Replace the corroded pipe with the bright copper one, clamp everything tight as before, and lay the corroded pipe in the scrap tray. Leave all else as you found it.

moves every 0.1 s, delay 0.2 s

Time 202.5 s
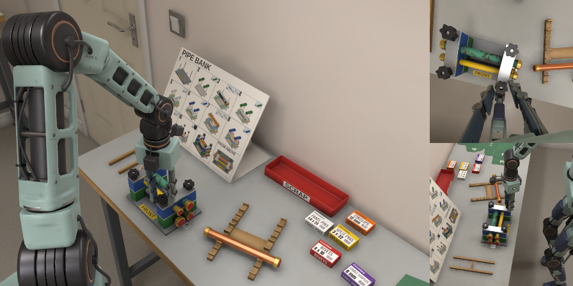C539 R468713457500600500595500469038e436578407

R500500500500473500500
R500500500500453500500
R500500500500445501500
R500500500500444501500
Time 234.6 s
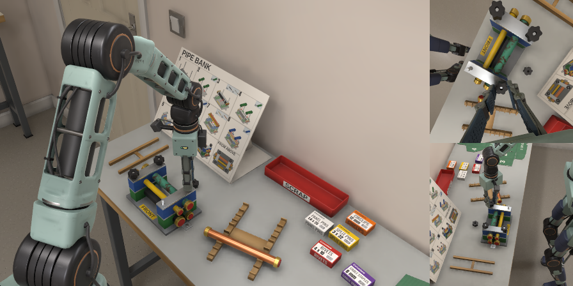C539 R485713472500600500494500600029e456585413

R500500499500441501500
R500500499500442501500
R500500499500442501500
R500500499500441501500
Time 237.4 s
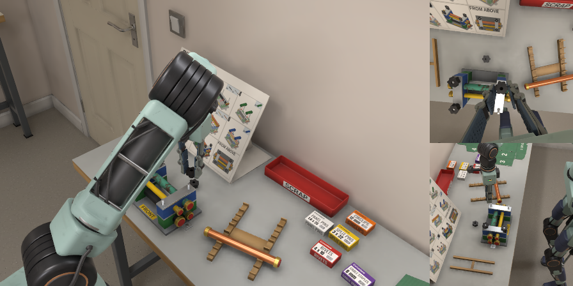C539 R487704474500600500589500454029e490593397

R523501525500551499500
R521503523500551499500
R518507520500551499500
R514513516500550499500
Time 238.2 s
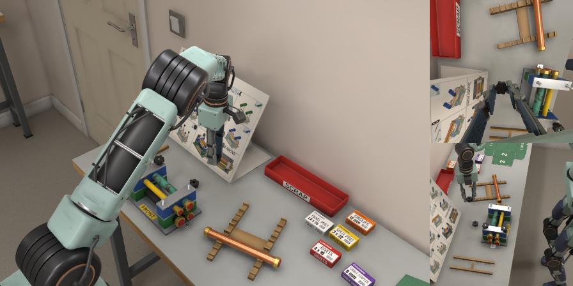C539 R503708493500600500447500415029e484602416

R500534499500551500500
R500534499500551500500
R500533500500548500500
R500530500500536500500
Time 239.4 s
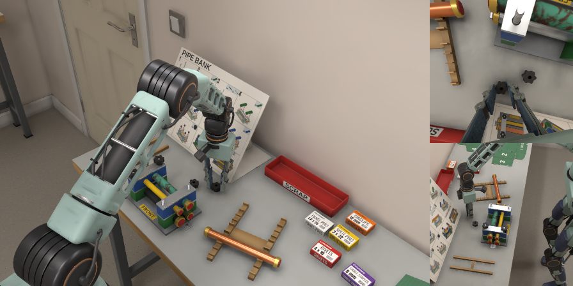C539 R504737493500600500405500533029e479613428

hold
R500492500500505500500
R500477501500513500500
R500464501500526500500
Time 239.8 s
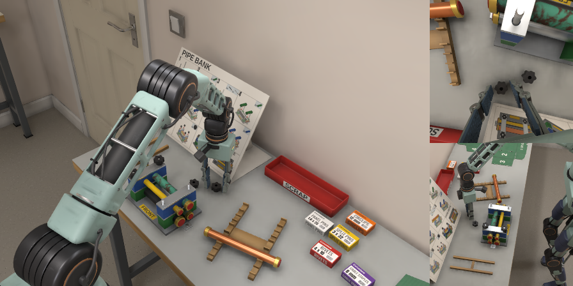C539 R504737493500600500406500533045e479613428

R500457500499540500500
R500455500499548500500
R499455501500550500500
R494461501500551500500
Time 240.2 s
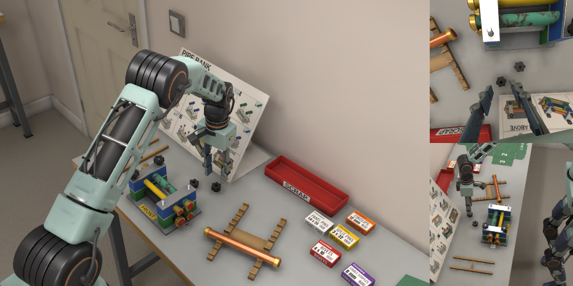C539 R504725493500600500419500559045e474605426

R485470502499551500500
R473481503499551500500
R463491504499552500500
R457498505499551500500
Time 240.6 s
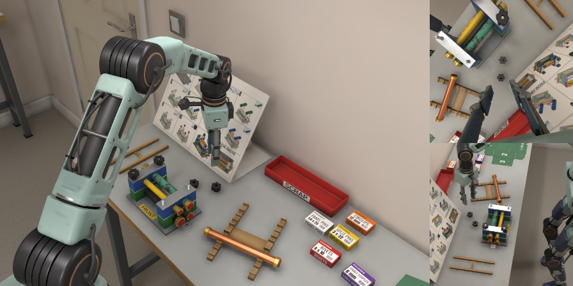C539 R501706494500600501493499600045e464597424

R455500506499551500500
R454500505499552499500
R455500505499551499500
R457504505500552500500
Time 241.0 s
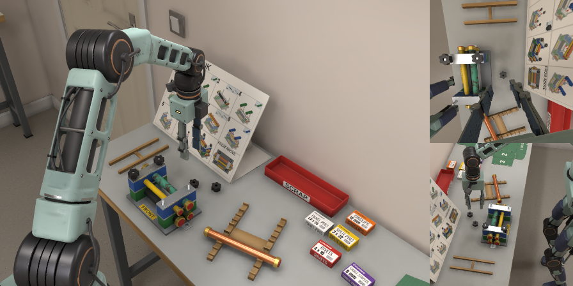C539 R483703496500600500565500576045e450593425

R464511504500552500500
R476519503500543500500
R489525502500526500500
R497522500500513500500
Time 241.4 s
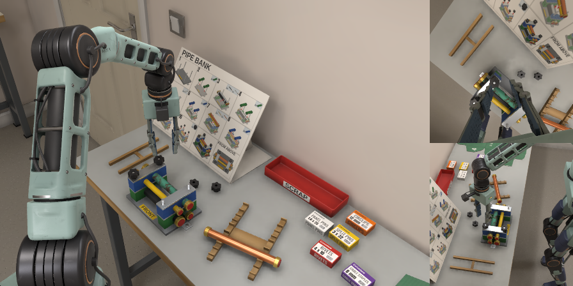C539 R464705498500600500600500508045e435593426

R500511499
hold
hold
hold
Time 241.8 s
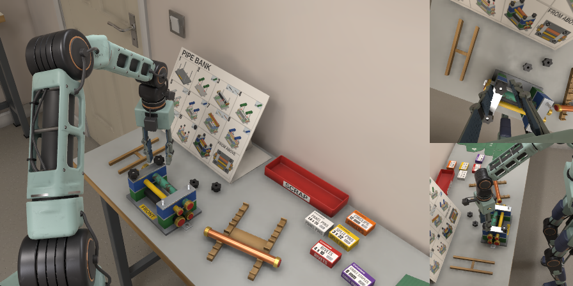C539 R461713498500600500598500482045e432597430

R500501501500500500476
R499501500500496500500
R499500500500476500500
R500500500500454501500
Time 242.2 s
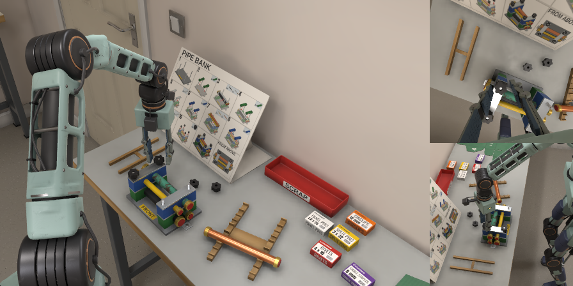C539 R461713498500600500598500482044e432597430

R500499500500444501500
R500499500500442501500
R500499500500443501500
R500499500500443501490e521497496
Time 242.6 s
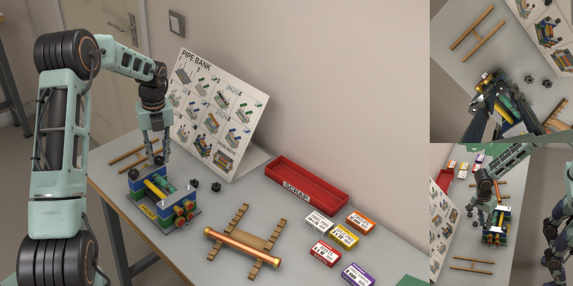C539 R461714498500600500592500539029e436596429

R500499500500442501500
R500499500500442501500
R500499500500442501500
R500499500500443501500
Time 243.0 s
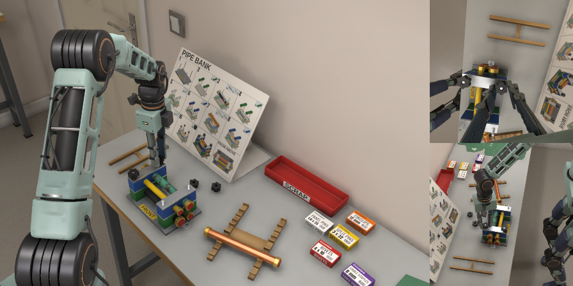C539 R461714498501600500540500592029e444595427

R500499500500443501500
R500499500500443501500
R500499500500442501500
R500499500500442501500
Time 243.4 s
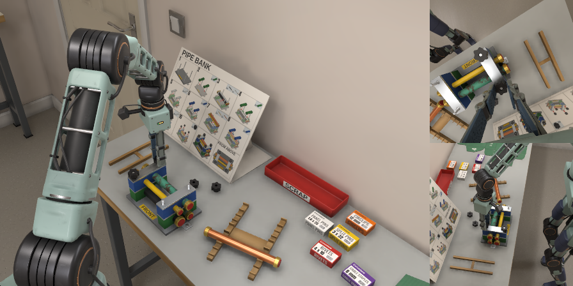C539 R461714498501600500445500584029e451595426

R500499500500443501500
R500499500499442501500
R500499500499442501500
R500499500500443501500
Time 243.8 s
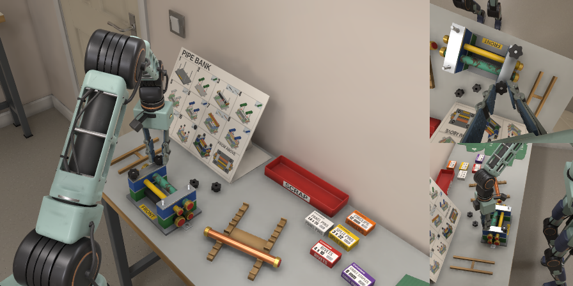C539 R461714498501600501401501512029e459595424

R500499500500443501500
R500499500500443501500
R500499500500443501500e522509497
R500499500500442501500
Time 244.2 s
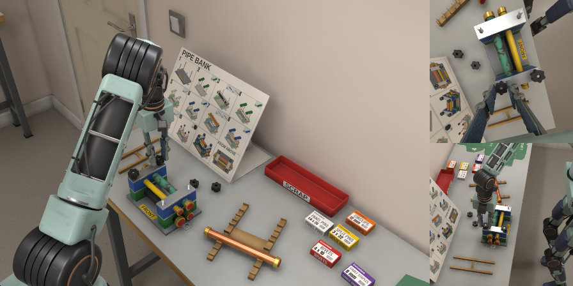C539 R461714498501600500428501431029e466598424

R501499500500443501500
R501499501500443501500
R500499501500443501500
R500499501500443500500
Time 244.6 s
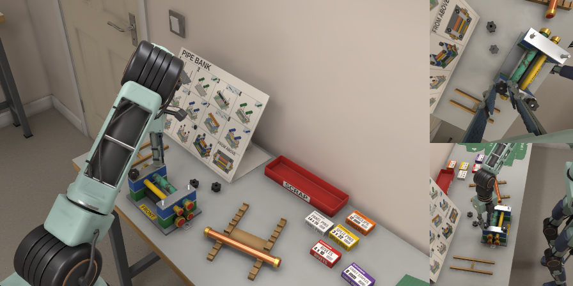C539 R461714498501600500506500400029e475601422

R500499501500442500500
R501499501500442500500
R501499501500443500500
R501499501500446500500
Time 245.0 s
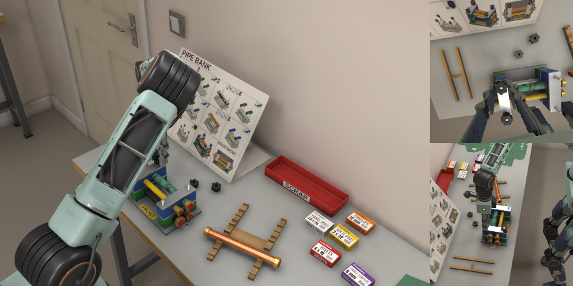C539 R461714498500600500581500441029e482606422

R501499501500466500500
R500499501500488500500
hold
hold
